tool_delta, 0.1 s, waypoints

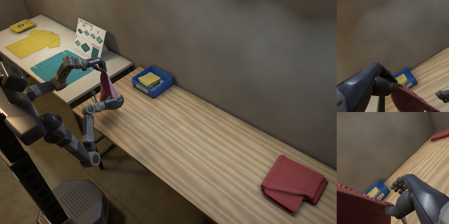R -424 1268 1480, 13 35 93, 99 0 -13, 47, tips 15 16 124, 21 78 125, 4 78 126, -13 78 121, -28 80 109. L -483 1097 1550, 39 90 19, -65 41 -63, 0, tips 15 -42 125, 20 -54 127, 3 -53 127, -12 -47 122, -28 -49 109. Base. Camera 2305, -4 69 72, 100 6 0

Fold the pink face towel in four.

R501500501501499500501t500500500r500499500l500500500 L499500500t504467484i499521491m501512494r500500500l500500500 B500500500
